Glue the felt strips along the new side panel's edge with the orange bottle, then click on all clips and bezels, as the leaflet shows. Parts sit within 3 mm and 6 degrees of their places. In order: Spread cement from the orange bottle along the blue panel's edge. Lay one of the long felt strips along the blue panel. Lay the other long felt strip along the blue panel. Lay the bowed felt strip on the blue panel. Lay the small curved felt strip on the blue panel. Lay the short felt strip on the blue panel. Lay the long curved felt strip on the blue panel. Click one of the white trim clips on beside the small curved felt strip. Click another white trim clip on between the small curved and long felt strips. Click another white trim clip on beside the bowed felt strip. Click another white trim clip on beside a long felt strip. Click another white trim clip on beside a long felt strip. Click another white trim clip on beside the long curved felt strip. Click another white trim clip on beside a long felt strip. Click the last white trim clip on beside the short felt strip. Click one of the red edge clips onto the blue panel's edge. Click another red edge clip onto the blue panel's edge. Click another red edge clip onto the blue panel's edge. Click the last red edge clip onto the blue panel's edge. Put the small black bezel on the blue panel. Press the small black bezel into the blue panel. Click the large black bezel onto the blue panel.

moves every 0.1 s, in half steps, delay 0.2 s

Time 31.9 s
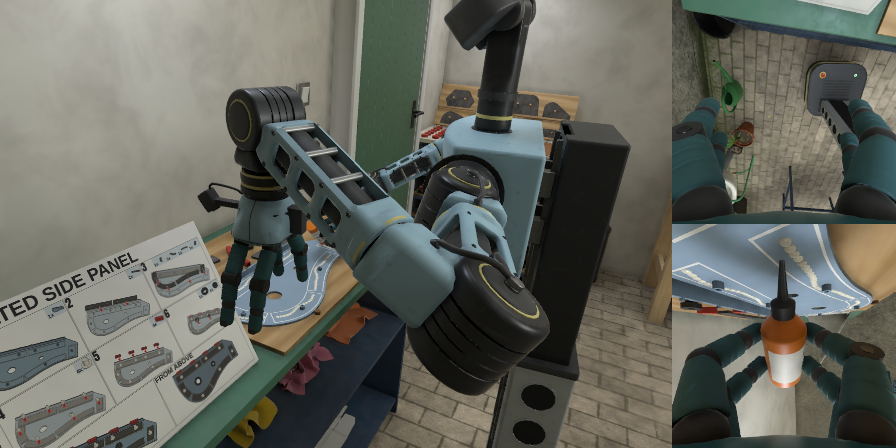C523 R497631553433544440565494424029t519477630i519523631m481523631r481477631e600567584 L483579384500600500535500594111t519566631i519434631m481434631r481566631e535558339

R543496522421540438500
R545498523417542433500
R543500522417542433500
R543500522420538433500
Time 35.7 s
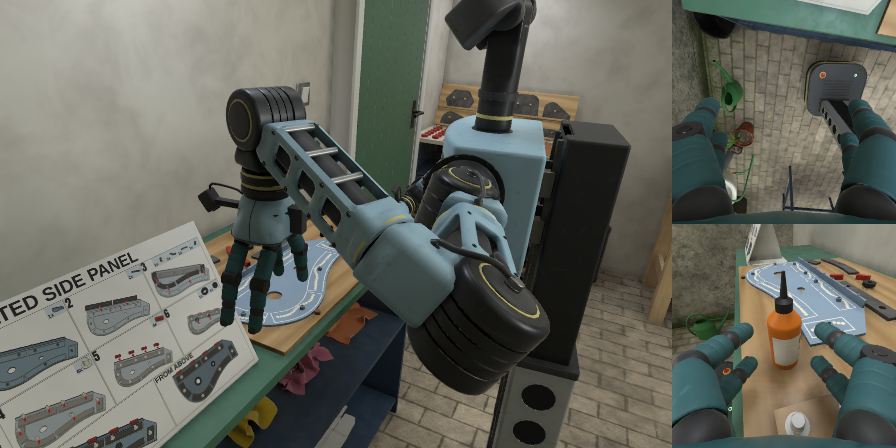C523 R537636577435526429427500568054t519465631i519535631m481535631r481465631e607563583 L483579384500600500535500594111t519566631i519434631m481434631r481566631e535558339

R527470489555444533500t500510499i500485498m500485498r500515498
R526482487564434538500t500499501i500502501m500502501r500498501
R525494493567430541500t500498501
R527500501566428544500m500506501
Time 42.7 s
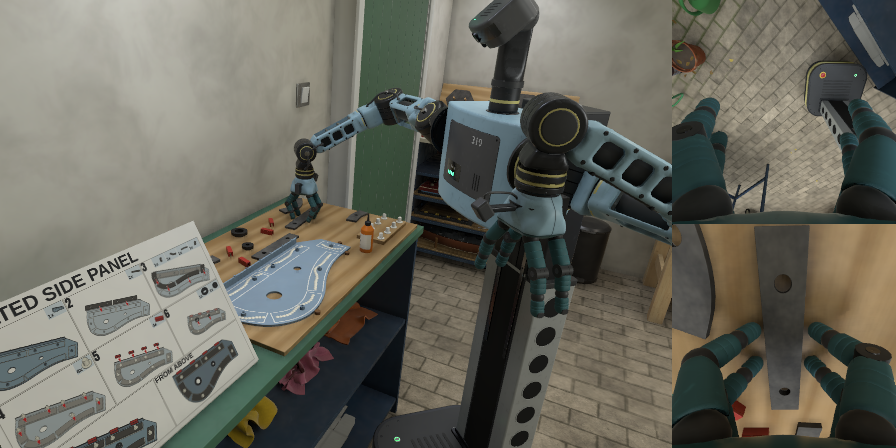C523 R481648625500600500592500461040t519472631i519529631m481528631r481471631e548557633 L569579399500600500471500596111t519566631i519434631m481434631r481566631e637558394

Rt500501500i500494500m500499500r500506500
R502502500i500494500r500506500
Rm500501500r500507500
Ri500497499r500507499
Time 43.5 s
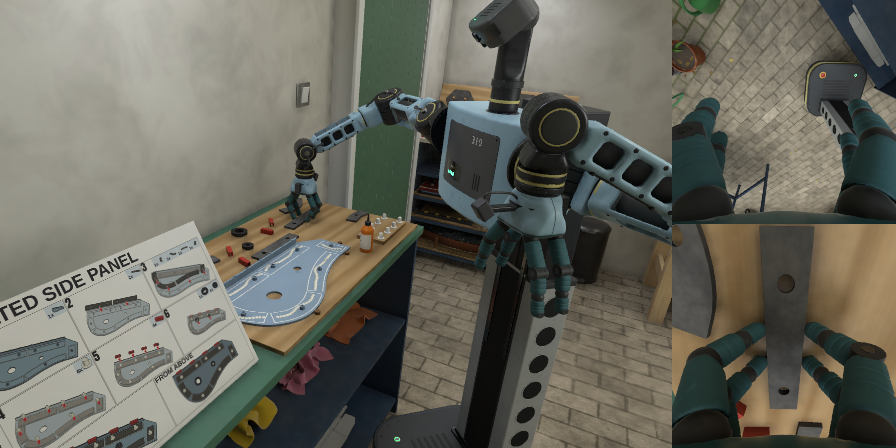C523 R481648625499600500592501461034t519476631i519526631m481526631r481475632e548557633 L569579399500600500471500596111t519566631i519434631m481434631r481566631e637558394

R501448476500500502500
R496450436502502506500
R493462392504504510500t500507498
R490476360506504512500
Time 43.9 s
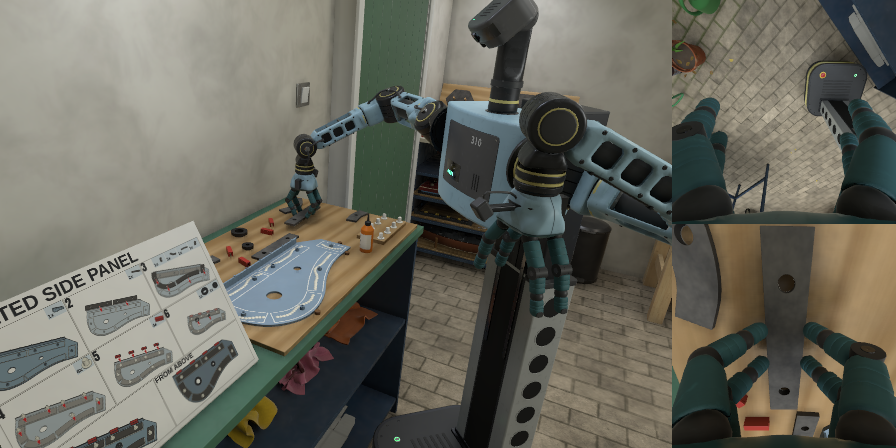C523 R481643624499600500592501461030t519478631i519525631m481524631r481477631e549555633 L569579399500600500471500596111t519566631i519434631m481434631r481566631e637558394

R489484346506504514500
R489490336506504516500
R489492330506506516500
R489496330506506516500
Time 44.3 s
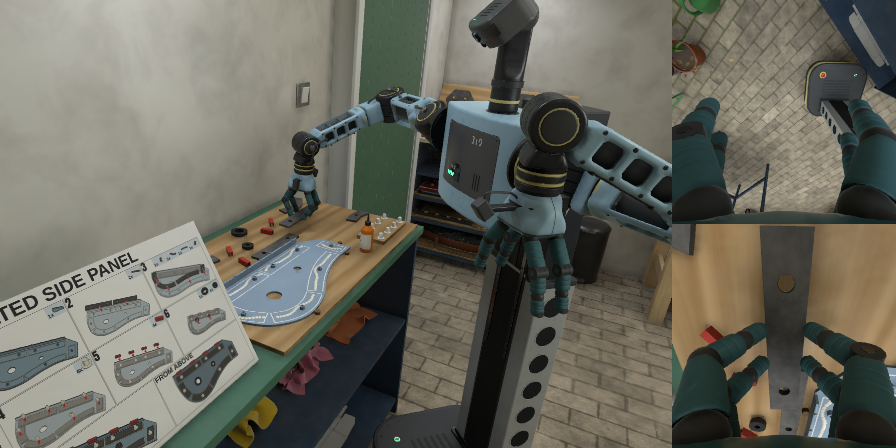C523 R479638603493600504591508459030t519478631i519525631m481524631r481477631e547557632 L569579399500600500471500596111t519566631i519434631m481434631r481566631e637558394

R487498334506506516500e418584436
R489502340506506516500e416578423
R489506350504506516500e421572412
R494508380504504512500
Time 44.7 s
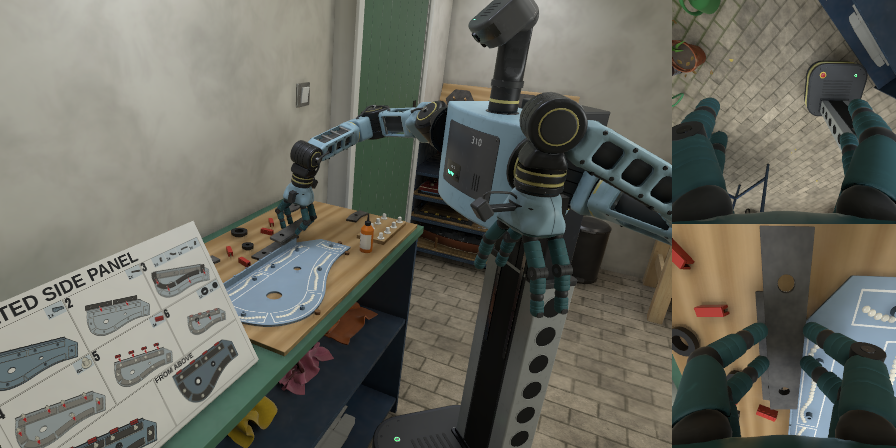C523 R476637573484598509588519457030t519478631i519525631m481524631r481477631e535570625 L569579399500600500471500596111t519566631i519434631m481434631r481566631e637558394

R495510416502502510500
R499508456
hold
R502500498
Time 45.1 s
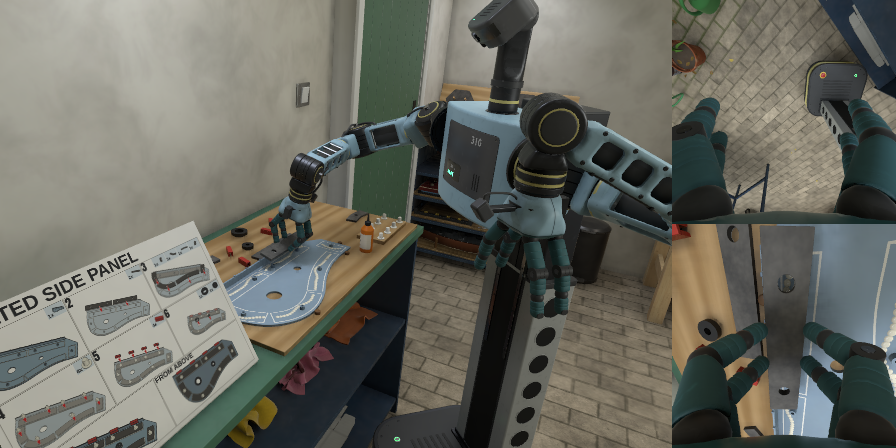C523 R474638551477596513585527455030t519478631i519525631m481524631r481477631e523581611 L569579398500600500471500596111t519566631i519434631m481434631r481566631e637558394

hold
hold
hold
hold
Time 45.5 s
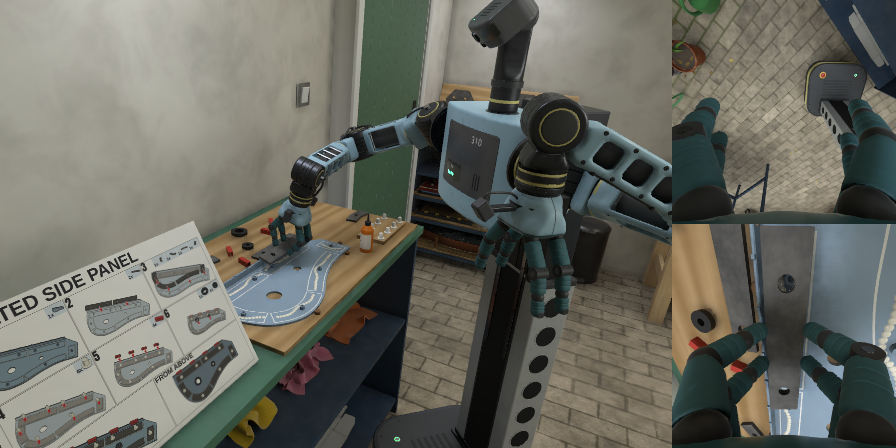C523 R474639548475596513585528455030t519478631i519525631m481524631r481477631e522582609 L569579399500600500471500596111t519566631i519434631m481434631r481566631e637558394

hold
R502500504
hold
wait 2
R502514502500498500500
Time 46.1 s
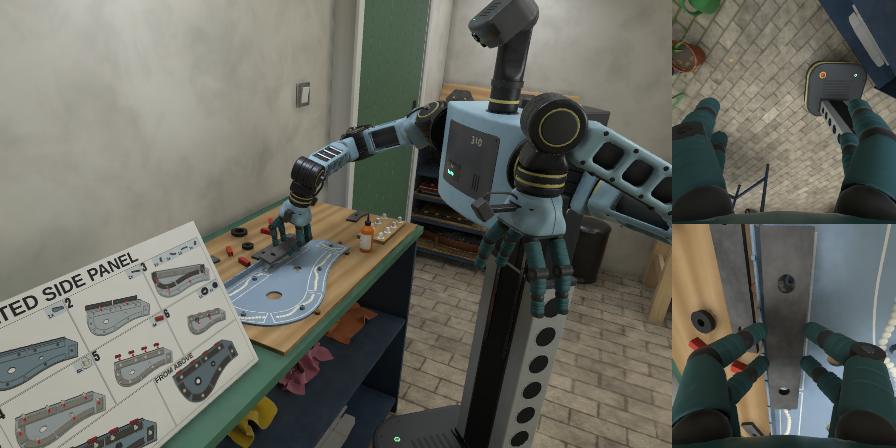C523 R474639549475596513585528455030t519478631i519525631m481524631r481477631e523582610 L569579399500600500471500596111t519566631i519434631m481434631r481566631e637558394

R504528502500496500500
R504534502
R504526502
R500514502
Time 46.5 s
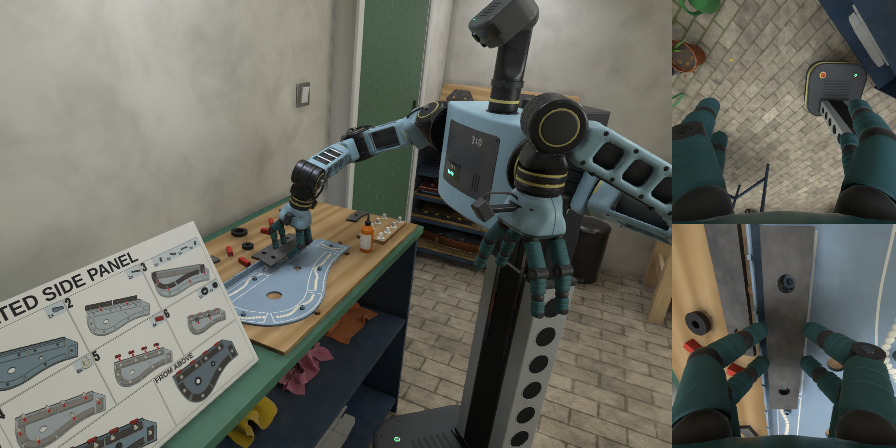C523 R475642549475596513585528456030t519478631i519525631m481524631r481477631e523583610 L569579399500600500471500596111t519566631i519434631m481434631r481566631e637558394

R500506502
R500504502
R500504502
hold
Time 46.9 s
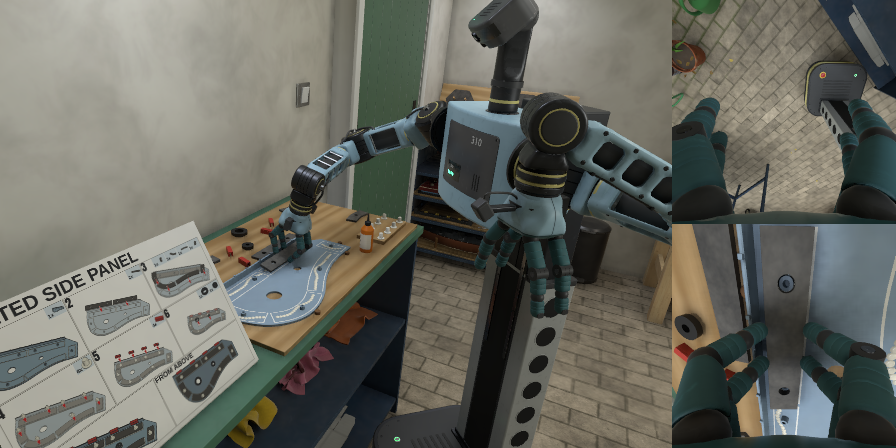C523 R474645549475596513586528456030t519478631i519525631m481524631r481477631e523584609 L569579399500600500471500596111t519566631i519434631m481434631r481566631e637558394

R500504502t500505499i500490498m500490498r500509498
Rt500502499i500497499m500497499r500503499
R500500502t500499500i500501500m500501500r500499500
R500496502t500497500i500504500m500504500r500497500
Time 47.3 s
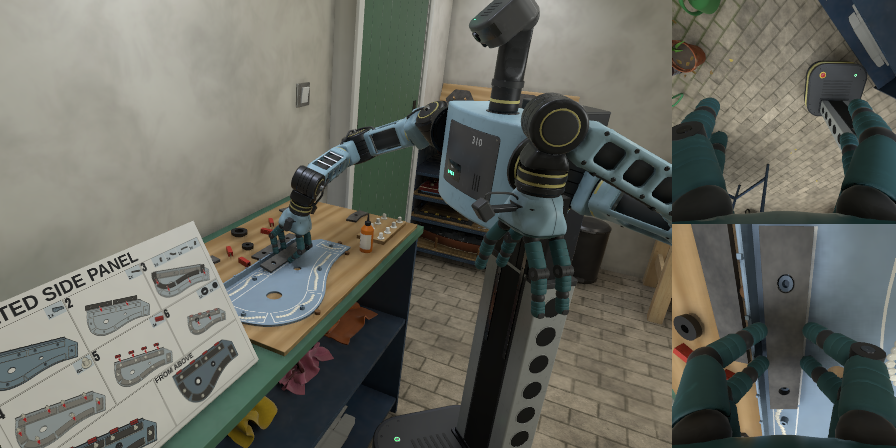C523 R474645549475596513586528456030t519478631i519525631m481524631r481477631e523584609 L569579398500600500471500596111t519566631i519434631m481434631r481566631e637558394

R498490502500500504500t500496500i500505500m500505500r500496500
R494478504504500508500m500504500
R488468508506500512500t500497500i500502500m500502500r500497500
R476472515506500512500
